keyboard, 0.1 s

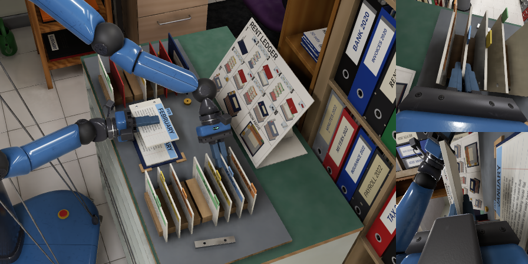R -76 1198 1082, 97 0 23, 0 100 0, 9. L 130 1217 942, 27 69 -67, -93 0 -37, 9. Base. Camera 1309, 4 75 66, 100 -5 0

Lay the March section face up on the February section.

R> f6 z40 L> x9
